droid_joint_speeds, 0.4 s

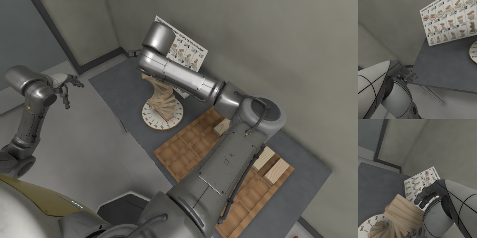R joints 73 38 -66 108 52 -71 55, 668 13 1056, 0 0 -100, 86 51 0, 63, tips 12 11 134, 26 90 136, 7 90 136, -11 45 68. L joints 6 23 -6 140 7 -109 33, 476 337 949, -1 0 -100, -97 -26 1, 104, tips 9 10 133, 25 -112 135, 6 -113 135, -11 -113 131. Torso joints 768. Base. Camera 175 -276 1587, 48 19 -86, 37 -93 1

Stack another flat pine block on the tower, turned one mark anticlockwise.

[0.09, 0.23, 0.17, 0.03, 0.34, 0.02, -0.31, 0.40, 0.001, 0.002, 0.000, 0.000, 0.000, 0.000, 0.000, 0.000, 0.000, 0.000, -0.001, 0.004, 0.00, 0.00, 0.00, 0.00, 0.00, 0.00, 0.00, 0.00, 0.000, 0.000, 0.000, 0.000, 0.000, 0.000, 0.000, 0.000, 0.000, 0.000, 0.000, 0.000, 0.000, 0.000, 0.000, 0.000]
